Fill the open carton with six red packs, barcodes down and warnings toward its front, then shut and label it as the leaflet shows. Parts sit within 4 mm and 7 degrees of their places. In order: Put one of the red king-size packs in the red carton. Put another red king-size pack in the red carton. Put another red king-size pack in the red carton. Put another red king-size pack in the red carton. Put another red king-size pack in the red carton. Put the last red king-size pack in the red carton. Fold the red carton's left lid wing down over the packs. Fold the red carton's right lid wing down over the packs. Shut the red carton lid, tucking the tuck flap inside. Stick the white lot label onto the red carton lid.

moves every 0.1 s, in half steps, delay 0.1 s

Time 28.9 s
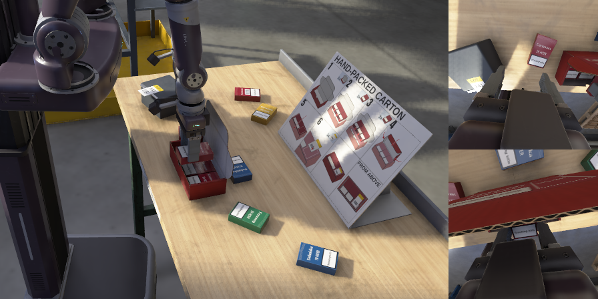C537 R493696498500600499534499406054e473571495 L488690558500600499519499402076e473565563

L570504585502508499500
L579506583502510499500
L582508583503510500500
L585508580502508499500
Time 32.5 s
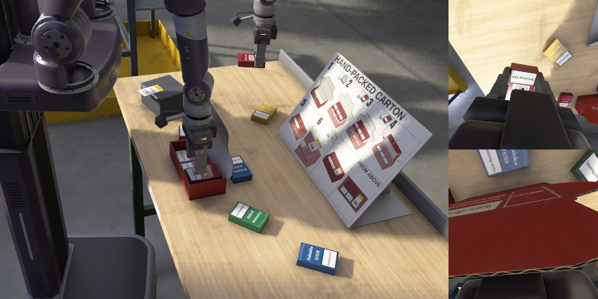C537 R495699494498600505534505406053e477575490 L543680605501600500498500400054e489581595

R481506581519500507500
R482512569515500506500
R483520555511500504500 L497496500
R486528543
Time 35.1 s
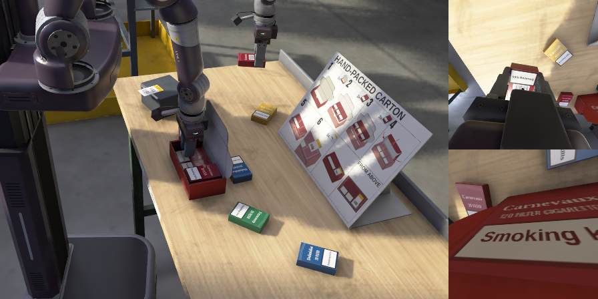C537 R490709516494599516533517407022e473585501 L543681605500600500498500400054e489581595

R505480481
R509472470495500497500
R508472460489500496500
R509474454485500494500
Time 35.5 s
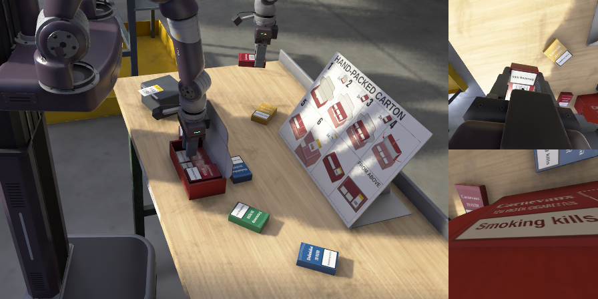C537 R492704510496599513534514407023e474580498 L543680605500600500498500400054e489581595

R509476451483500496500
R510476453483500496500
R510480455485500494500e540470498 Le500502500
R505486472e523482499
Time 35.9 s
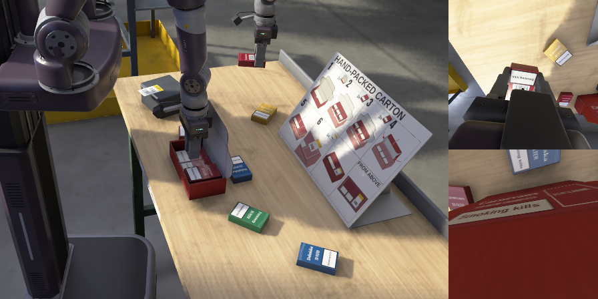C537 R495699500500600501534501406023e480573497 L544680605500600500498500400054e489581595

R498494488496500498500e510494500
hold
hold
hold
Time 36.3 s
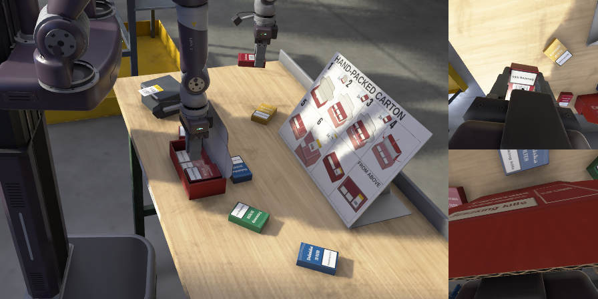C537 R494699499500600500534500406023e481572497 L543680605500600500498500400054e489581595

R471488496e483490498
R440478493e458478496 Le500502500
R427476493e456474497
R432478494e462478498
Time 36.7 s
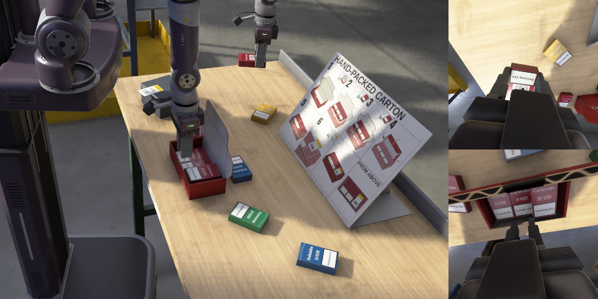C537 R485695498500600500534500406023e474569496 L543680605500600500498500400054e489581595

R455486496e476486499
R480494498e489496499
Re497500500
hold
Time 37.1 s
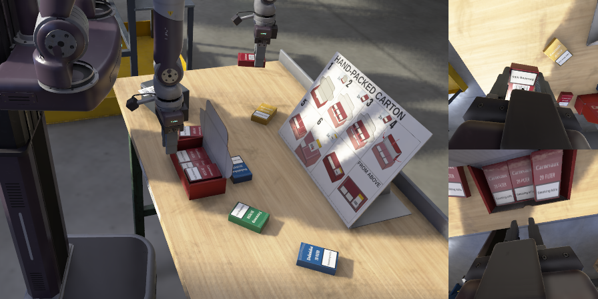C537 R479694498500600500534500406023e471567496 L543681605500600500498500400054e489581595

hold
R496498498
hold
hold
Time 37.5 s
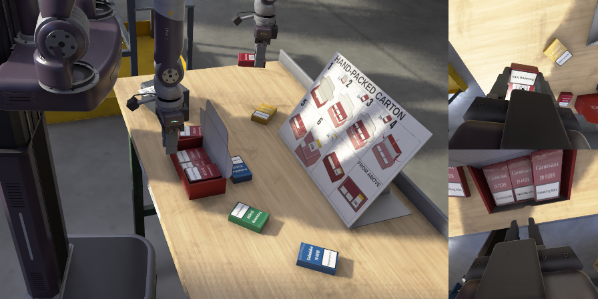C537 R479693498500600500534500406023e470567496 L543680605500600500498500400054e489581595

B497498502
B490491506
B480482512
B469473519
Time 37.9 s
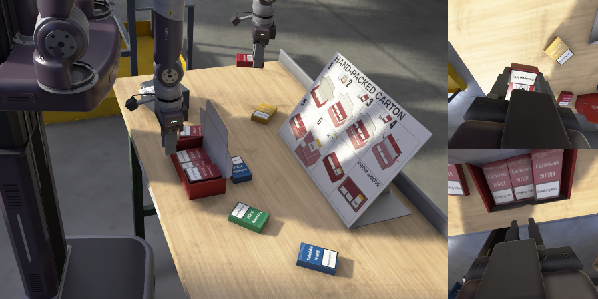C537 R477694496500600499536500407023e467566493 L539681605500600500500500400054e484581592

B461466524
B456461527
B454459529
B455460529
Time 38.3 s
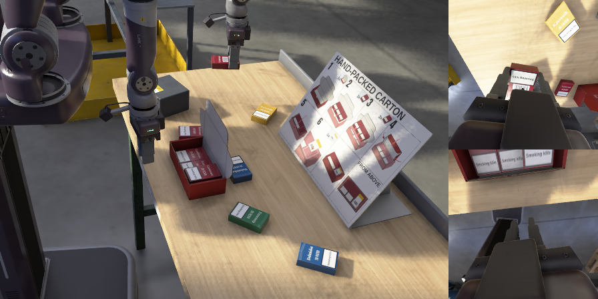C537 R462693483500600500543500410023e454566481 L515680596500600500507500400054e463581581

B458464526
B465469522
B474477516
B484486510
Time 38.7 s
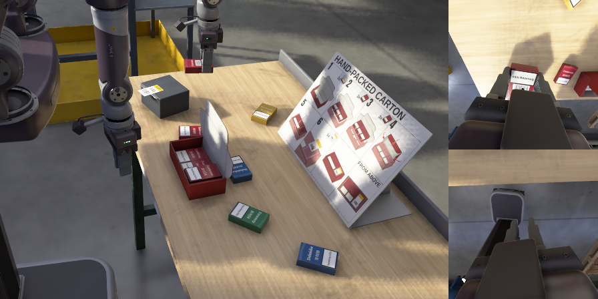C537 R451693472500600500549500413023e443567470 L497680588500600500514500401054e446582570

hold
hold
hold
hold
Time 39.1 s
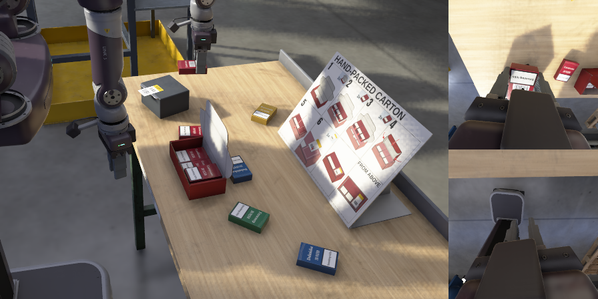C537 R451694472500600500549500413023e442567468 L496681589500600500515500401054e444582569

hold
hold
hold
hold
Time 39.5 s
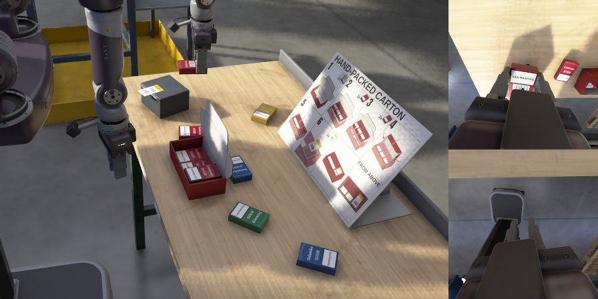C537 R450693471500600500549500413023e442567468 L496680588500600500515500401054e444581569

hold
hold
R559494490506506482500e523500484 L526494510509498477500e500500500
R611492481510510465500e534502469 L548490517515496456500e486478496
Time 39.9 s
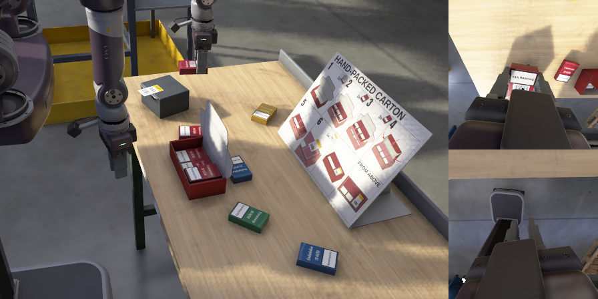C537 R455693471505600501548499412023e444566467 L498681589506600502515501401054e443581569

R588494484508508472500 L537490513512498464500e490478498
R535496492
R510496500501500494540 L503496503502500496500
R550488498503492482540 L519486510507498481500
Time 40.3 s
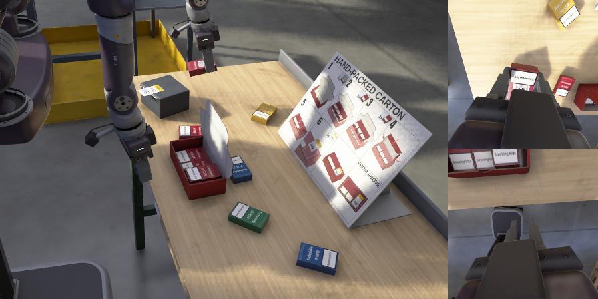C537 R468693469518598505545496411023e447567464 L504679592523597508517505402054e442578568

R606478493509482464540 L542472517514496457500
R616472495511478460540 L545464517516496453500
R593470503510476465540 L534462513514496460500
R576468510510476468540 L527464514513496466500
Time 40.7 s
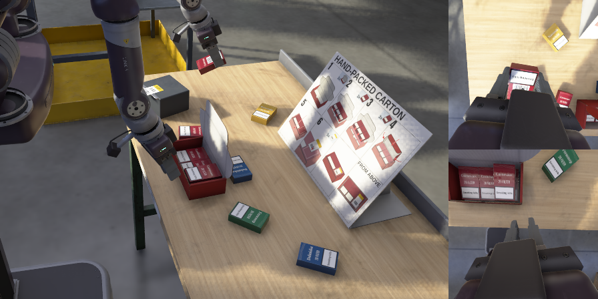C537 R488688469538591515556490418044e450567458 L512673595547586518521508403054e439574567

R574466514510474468532 L525464511512498467500
R581452532514462460500 L529446510515504459500
R585434552520448449500 L534422506522510448500
R563422567525438448500 L530410486531526446500
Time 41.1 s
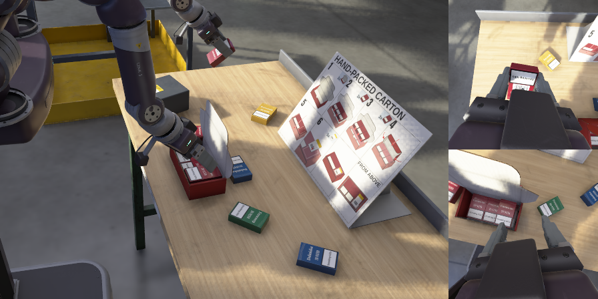C537 R505679476555575537572480434076e453569453 L518662597571566525522513403054e436571566

R533416577529434453500 L527408457537542451500
R498414579532432458500 L516412425535554455500
R469416578535430463500 L505420400531560459500
R442418568536430468500 L488432382525564461500
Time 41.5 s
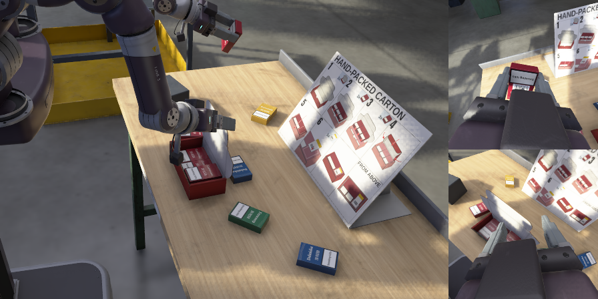C537 R508661492547546575588465467076e455570449 L522644583594534508496534406054e432567565

R419418559538430474500 L474442371519568466500
R400420542539430478500 L455454368513568471500
R384422526538428484500 L441462367508568475500
R374426508539428491500 L425470372505568481500
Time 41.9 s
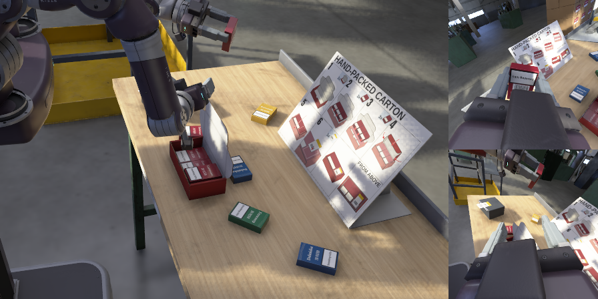C537 R488645501508518598589454501076e456571446 L514634556593515466463548420054e429565564

R373430494537432495500 L413476380502566483500
R413452489527454498500 L401482390498566486500
R464480494 L392484398497566490500
L382486408495566494500
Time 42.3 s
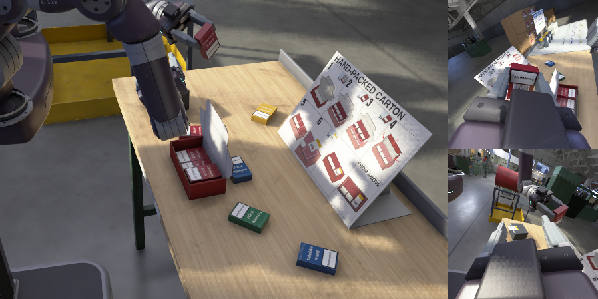C537 R471635500477500597584450520076e457572446 L494630532569506428436553444054e427564564

L375488419492564496500
R496498501500498500500 L370488434492562499500
L374488449491558502500
R497498500 L411490468493542501500
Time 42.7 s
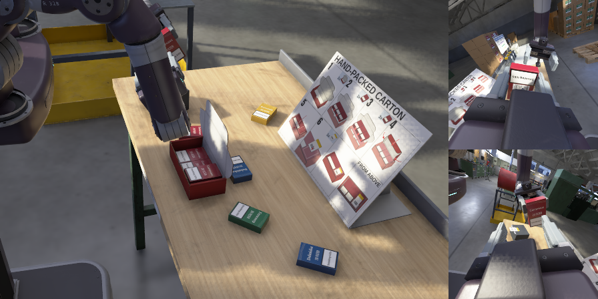C537 R471635500476500597584450521076e457572446 L468627518533501406418550472054e425563564

L457496486
L487500497500508500500
hold
hold
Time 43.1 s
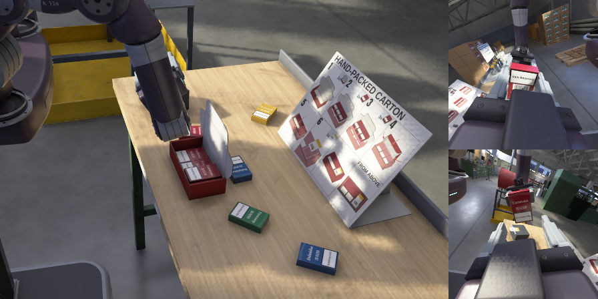C537 R471635500476500597584450521076e457572446 L463627516524500403416550479054e426563564

hold
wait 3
R496498501
hold
hold
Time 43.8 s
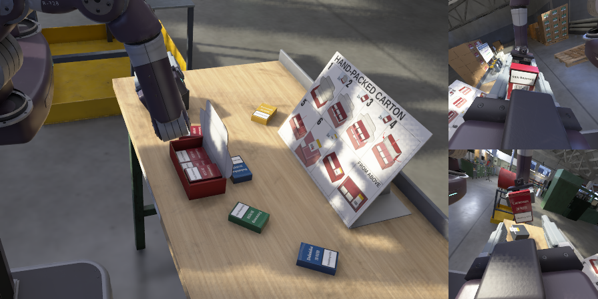C537 R471635501476500597584450521076e457572446 L463627516524500403416550479054e426563564

hold
R487500544497502500500
R477502584
R473502590497502500500
R479500569
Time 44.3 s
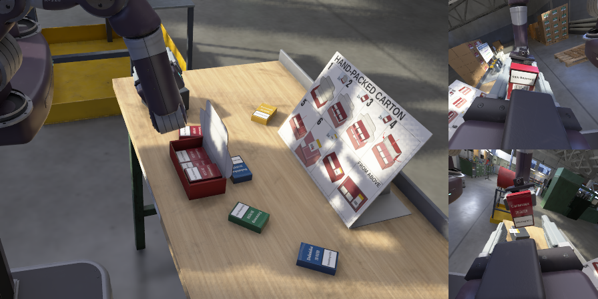C537 R468635511476501597584451521076e456570455 L463627516524500403416550479054e426563564

R487500537
R493498511499500498476
hold
R497498497500500500500
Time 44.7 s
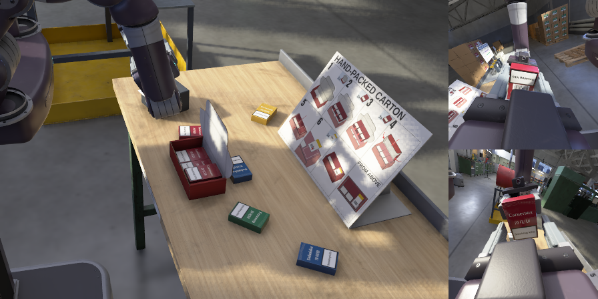C537 R466636519477503597584450521054e455570458 L463627516524500403416550479054e426563564

hold
hold
hold
L497498500500500500518
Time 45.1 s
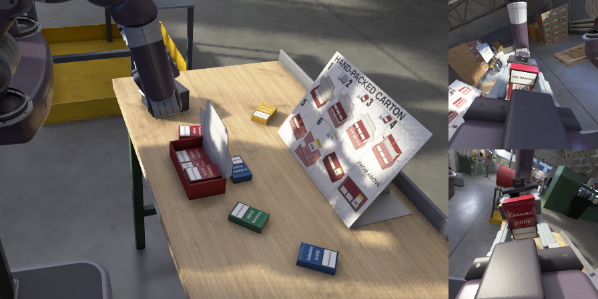C537 R466636518477502597584451521054e455570458 L463627516524500403416550479054e426563564

hold
hold
hold
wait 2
R499498493 L497498505
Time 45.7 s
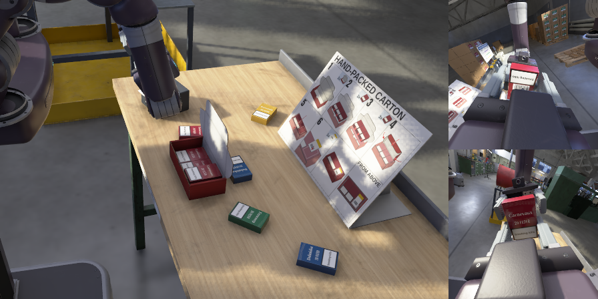C537 R466636518477502597584451521054e455570458 L462627516524500403416550479072e426563564

R508498462 L488498536
R524496436499504498500 L491502567502494499500
R567488455492528499500 L542520572510470502500
R609480490483552501500 L599538563518444506504
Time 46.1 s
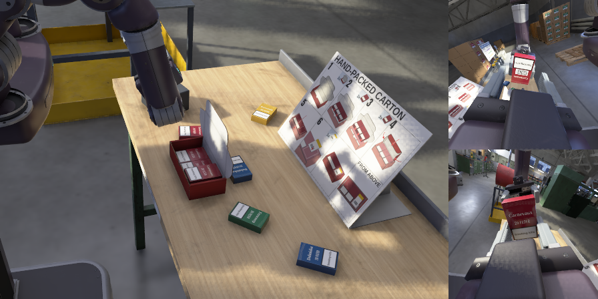C537 R473635510485505599586451516054e455569451 L465629527533503406418550473072e423564570

R629476499478566502500 L623548570520430512500
R632474487478570505500 L620550585520426515500
R626474471479572512500 L606550599517424520500
R618478457480572517500 L589550611514422523500
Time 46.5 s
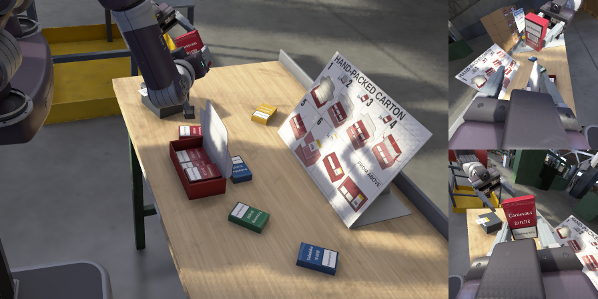C537 R501630507531521593587455481054e448559452 L490639544573519434434548442076e424565570

R602484444482574522500 L569552617510422528500
R588490434485574526500 L551556618504422533500
R569500427487574531500 L529562616498422535500
R548512424489572537500 L508568610494422539500
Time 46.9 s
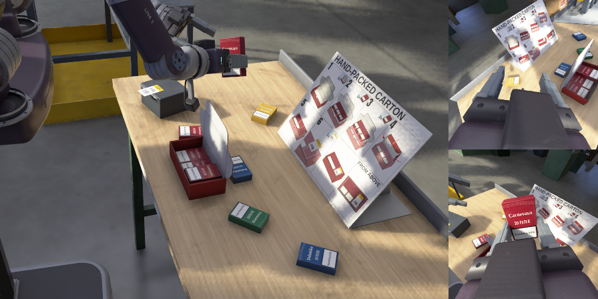C537 R520629494566539564575466443054e440551454 L502651569590539480464538415076e426566569

R521530428495572544500 L486576592485422544500
R496546436497570547500 L469580570477424548500
R468570452501566554500 L451586535470430551500
R440588472503560560500 L440588500465440555500
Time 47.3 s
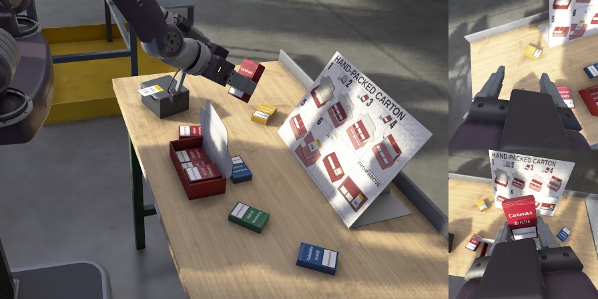C537 R520639481571565528547486413054e435548457 L497668584573567515504517402076e429567565

R418600498503548560500 L431590458466458562500
R406602518502534558500e499536527 L426584424469478570500e541508471
R399602532498516554500e506542529 L418570407475494573500e544510469
R399598537491500549500e520540533 L421552405479504572500
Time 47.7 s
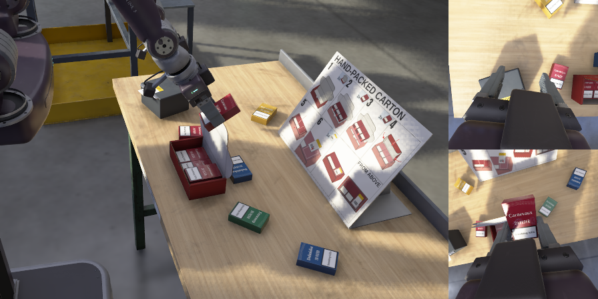C537 R502660483544589513525502403054e435554463 L483686571531595508519502402076e436568559

R397598539489492546500e530538543 L458534405486508558500
R396598537486490546500e538544549 L505524405490510542500
R396594532485488544500 L551518408495512522500
R404582525485490541500 L576516413496510508500
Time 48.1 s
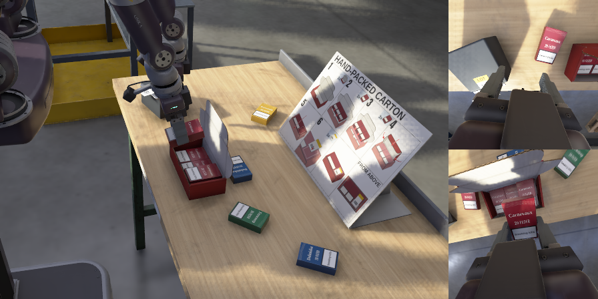C537 R481681491513599505531501405054e442563473 L482692552501600501513501401076e444576549

R435552515489494527500 L556510443498506501500
R468522506495496512500 L525502474
L504498492
hold
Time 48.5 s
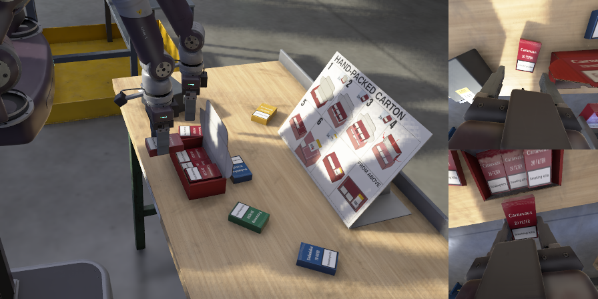C537 R473688493500600500534500406054e445568477 L490693545500600500510500401076e448581544

hold
hold
hold
hold
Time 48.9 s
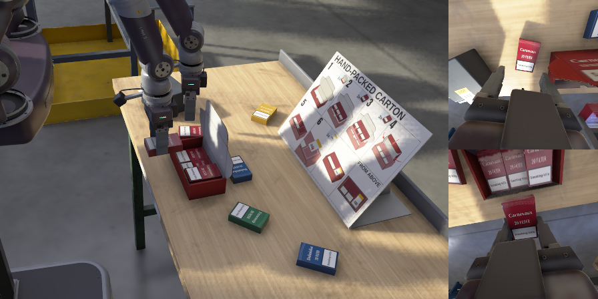C537 R473688493500600500534500406054e445568477 L490693545500600500510500400076e448581544

L485524492501508494500
L476552486500514490500
L480566488501512492500
L489564493
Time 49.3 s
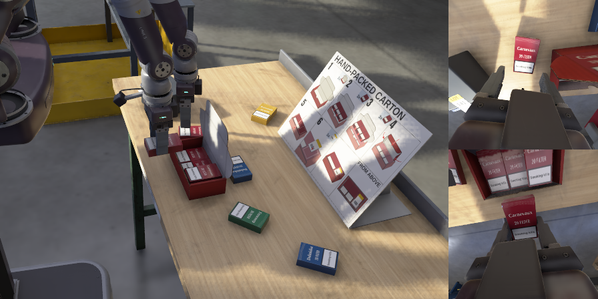C537 R473688493500600500534500406054e445568477 L487702543505600500503500400076e449586543

L497554497
L499538498
L497518500
L497504500
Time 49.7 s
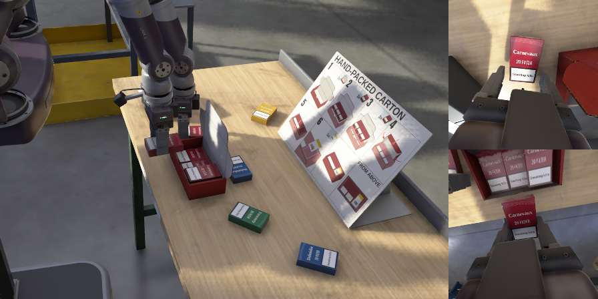C537 R473688493500600500534500406054e445568477 L487711542505600500503500400076e451593542

hold
hold
L498498501500500500476
hold
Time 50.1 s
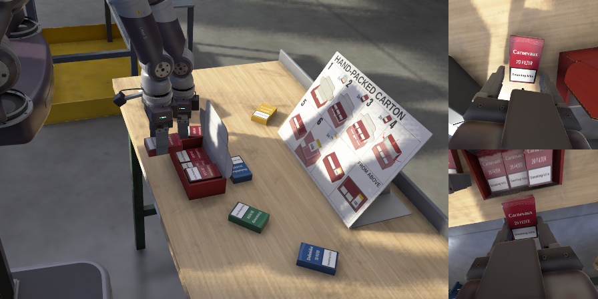C537 R473688493500600500534500406054e445568477 L487711543505600500503500400064e451593543

hold
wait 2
L499498498500500500497
L499482498500500500497
L497456500500500500497
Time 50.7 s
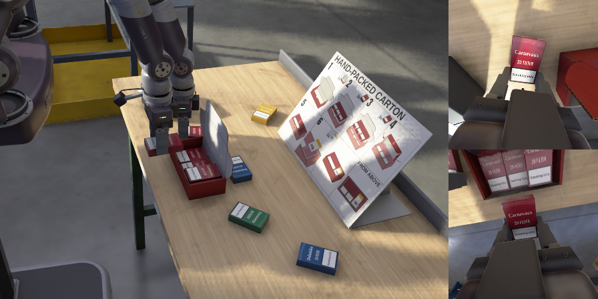C537 R473688493500600500534500406054e445568477 L487711543505600500503500400055e450592543

R514506517 L494442515
R542520548 L488448541
R564528571 L483460561
R571532576 L484466568
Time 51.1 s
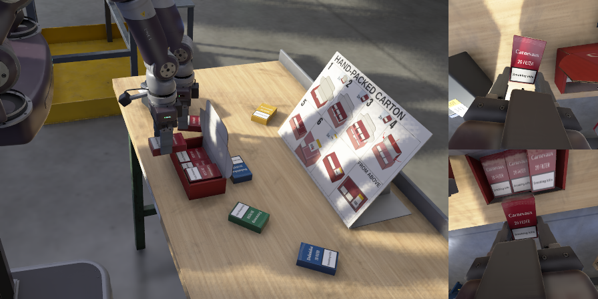C537 R479691499500600500534500406054e450575482 L486701548505600500503500400054e447583548

R554524559 L487474553
R527512530 L490484526500500500500
R508500509 L492492506
hold
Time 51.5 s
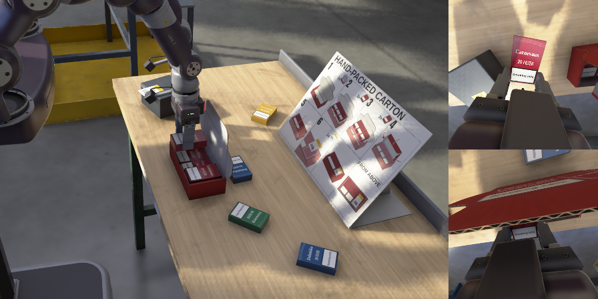C537 R489696509500600499534499406054e453581487 L484697557505600500503499400054e445579552

L499498498
hold
hold
hold
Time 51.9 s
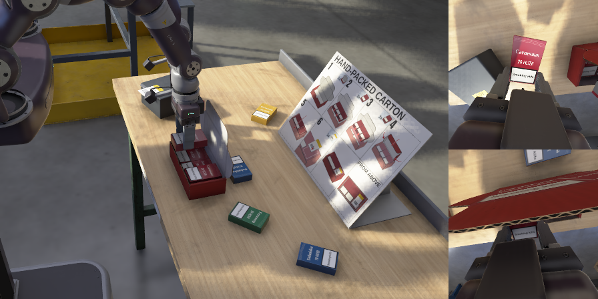C537 R489695509500600500534500406054e453581487 L484697557505600500503500400054e445579552

R497498497
hold
hold
R499498498
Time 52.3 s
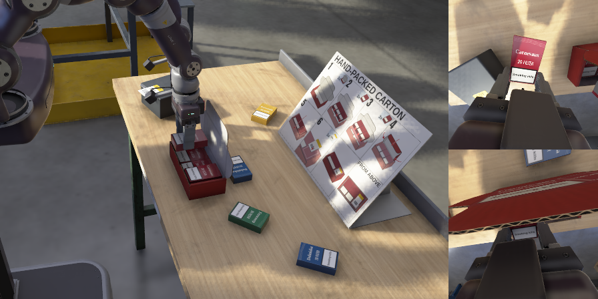C537 R489695509500600500534500406054e453581487 L484696557505600500503500400054e445579552

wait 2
R505516503
R512534505
R511544504
R507542502
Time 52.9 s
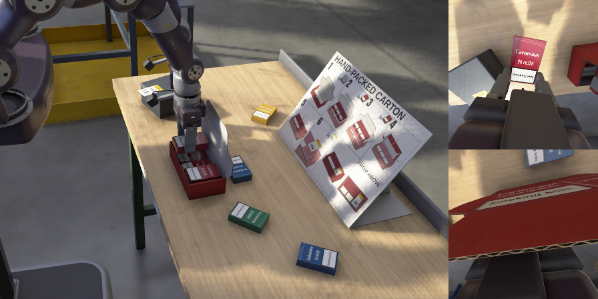C537 R490700510500600500534500406054e456587488 L484696557505600500503500400054e445579552

R503534500
R500522500
R500510500
R499502498500500500504
